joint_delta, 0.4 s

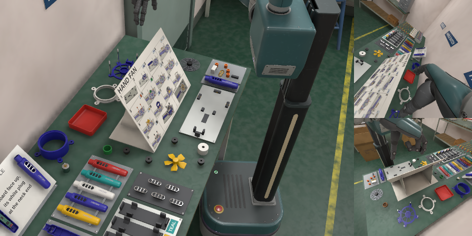R joints 87 61 -64 108 107 -77 -16, 485 -150 1139, 0 1 -100, 43 90 1, 96, tips 15 -12 123, 23 106 124, 6 106 125, -10 40 67, -22 39 60. Torso joints 705. Base. Camera 409 1172 1963, -3 -70 -72, -100 -1 5

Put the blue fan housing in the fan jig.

R456515493484487528450485t500511501i500485501m500488500r500500500l501500500 B500500500
